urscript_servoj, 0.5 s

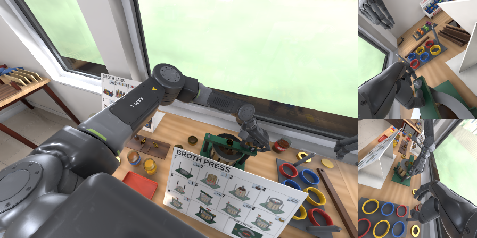R joints 103 65 -107 76 132 -74 -74, 473 -376 292, 0 0 -100, 21 98 0, 31, tips 15 23 124, 23 69 125, 7 70 125, -10 40 66, -21 39 59. L joints 90 4 -116 69 129 -33 -40, 468 -132 156, -5 -5 -100, -10 99 -4, 20, tips 17 -22 106, 17 -71 108, 6 -44 68, -10 -42 59, -22 -41 53. Torso joints 375. Base. Head 27 48. Camera 64 33 685, 59 31 -75, 46 -89 0
servoj([1.7969, 1.1400, -1.8600, 1.3345, 2.3002, -1.2870, -1.2883]) # right
rq_move(172) # right
set_thumb([0.015, 0.023, 0.124]) # right
set_index([0.023, 0.069, 0.125]) # right
set_middle([0.007, 0.070, 0.125]) # right
set_ring([-0.010, 0.040, 0.066]) # right
set_little([-0.021, 0.039, 0.059]) # right
servoj([1.5663, 0.0614, -2.0179, 1.2007, 2.2574, -0.5697, -0.7023]) # left
rq_move(201) # left
set_thumb([0.017, -0.022, 0.106]) # left
set_index([0.017, -0.071, 0.108]) # left
set_middle([0.006, -0.044, 0.068]) # left
set_ring([-0.010, -0.042, 0.059]) # left
set_little([-0.022, -0.041, 0.053]) # left
set_torso([0.375])
set_base([0.000, 0.000, 0.0000])
set_head([0.4742, 0.8394])

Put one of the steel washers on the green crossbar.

servoj([1.7973, 1.1407, -1.8602, 1.3359, 2.2998, -1.2865, -1.2877]) # right
rq_move(173) # right
servoj([1.6184, 0.0885, -2.0337, 1.2661, 2.2540, -0.5415, -0.6424]) # left
rq_move(197) # left
set_thumb([0.016, -0.021, 0.106]) # left
set_middle([0.006, -0.044, 0.073]) # left
set_ring([-0.010, -0.041, 0.064]) # left
set_little([-0.022, -0.040, 0.058]) # left
set_base([0.000, 0.000, 0.0003])
